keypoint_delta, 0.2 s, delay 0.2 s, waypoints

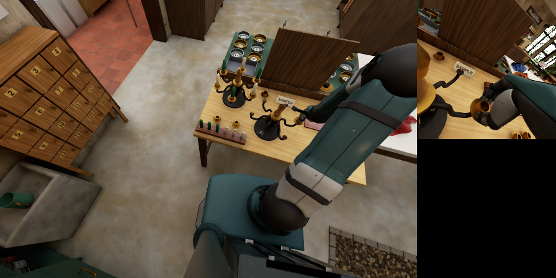R 486 728 463, -6 100 4, 67 1 74, 21, tips 15 28 124, 24 63 126, 7 64 125. Base. Camera 886, 0 90 43, 100 0 0

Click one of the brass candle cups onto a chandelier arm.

R499502500510501511491501490t502517495i498490497m500492497 B500500500
